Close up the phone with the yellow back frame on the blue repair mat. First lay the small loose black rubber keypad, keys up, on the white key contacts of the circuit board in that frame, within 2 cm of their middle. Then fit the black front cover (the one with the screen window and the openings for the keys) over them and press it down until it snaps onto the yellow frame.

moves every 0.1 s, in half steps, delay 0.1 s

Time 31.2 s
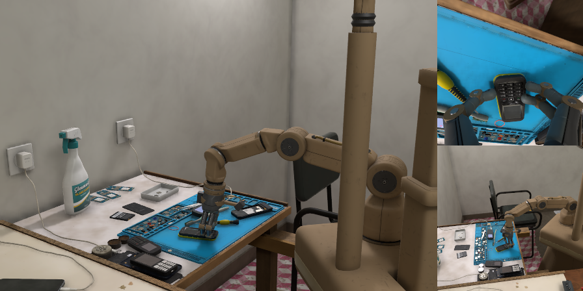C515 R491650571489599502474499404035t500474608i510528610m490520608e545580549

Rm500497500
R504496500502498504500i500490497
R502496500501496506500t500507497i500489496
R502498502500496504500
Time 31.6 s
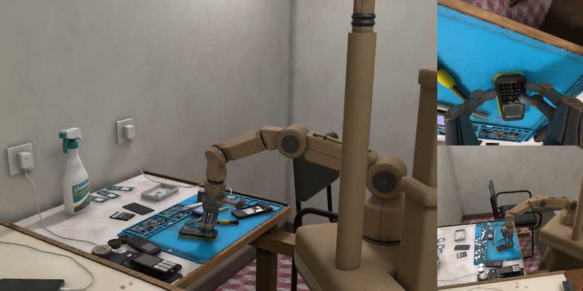C515 R491649571486599502475499403034t500474609i510528610m490518608e546577549

R502498502500496504500
R502498502500498504500
hold
hold
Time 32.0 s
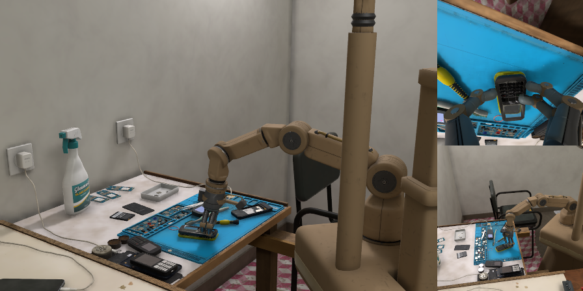C515 R491649571484599502477498403034t500474609i510528610m490518607e546576549

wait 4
R504502502498500502500
R504504502496502502500
hold
R502500502498502500500
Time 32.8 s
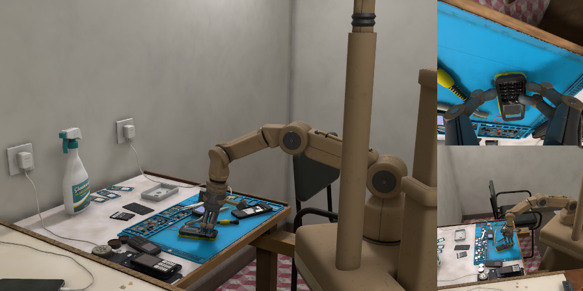C515 R491649571484599500476496403034t500474609i510528610m490518607e547576550

hold
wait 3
R502500500
R502500500498500498500
R502500500498500496500
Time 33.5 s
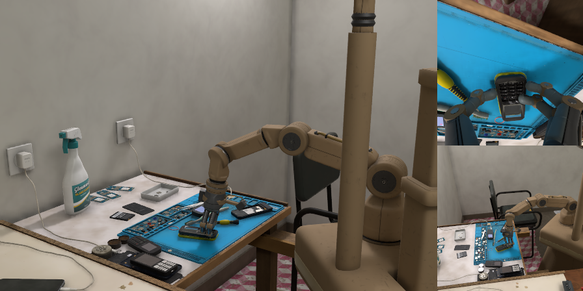C515 R491649571484599499475495403034t500474609i510528610m490518607e546578550

R504502500498500496500
R502500502500502498500
hold
R502500502500502500500
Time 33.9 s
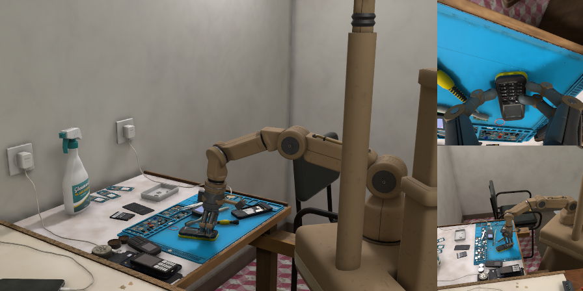C515 R491650571486599499474496403034t500474609i510528610m490518607e546579550

R502500502500504498500
hold
R502500500498502498500
R502500500498500496500
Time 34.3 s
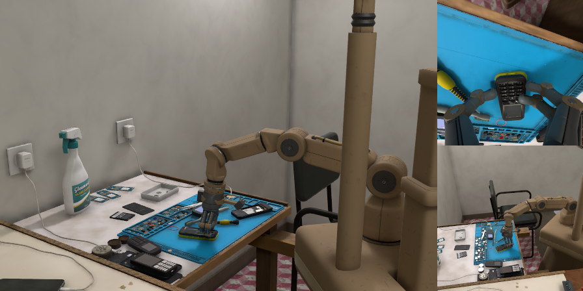C515 R491650572488599499472496404034t500474609i510528610m490518607e545581550

R502500500498500496500
hold
hold
hold
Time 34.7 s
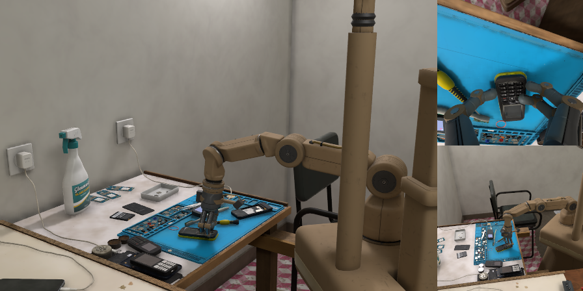C515 R491650572490599498472496404034t500474609i510528610m490517607e545585551

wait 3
Rt500505498i500491497m500499500
Rt500502499i500497499m500499500
Rt500499500i500501500m500501500
Rt500498500i500502500m500502500
Rt500497500i500503500m500503500
Rt500495500i500505502m500510501
Rt500495500m500511501
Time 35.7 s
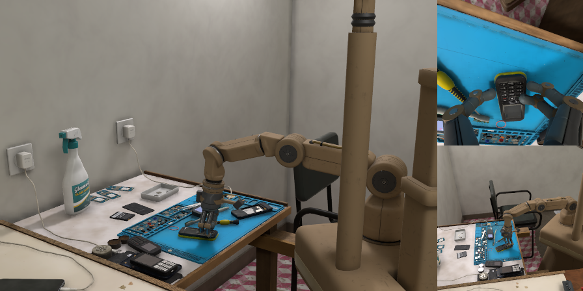C515 R491650572490599498472496404039t500472609i510530611m490521608e545584551

Ri500501500
Ri500499498
Rm500503501
hold
R502492500
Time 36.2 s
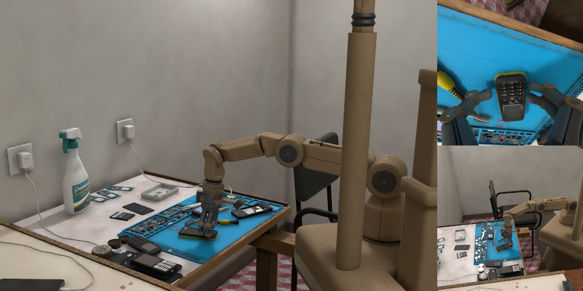C515 R491650572490599498472496404048t500468608i510531610m490530609e545584551

R502486500500500502500t500502500i500498499m500497500
R494486503501498506500t500508500i500492500m500491500
R483488506501498512500t500511500i500488500m500488500
R473494507502498518500t500512500i500488500m500489500
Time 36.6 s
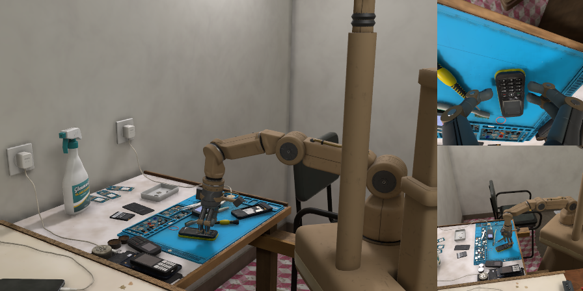C515 R489647572487599499473495404040t500472609i510527609m490526609e545583551

R469498509502498522500t500501499i500500499m500500499
R473500507500498518500t500502499i500499499m500499499
R483500504501498512500t500498500i500497500m500497500
R494500501t500502500
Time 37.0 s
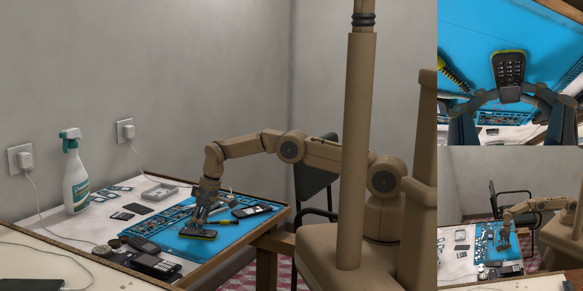C515 R483647573474597499475493403029t500478608i510521609m490521609e545583551

Rt500504500
Rt500503499i500499499m500499499
Rt500505498i500497498m500497498
Rt500499500i500499500m500499500
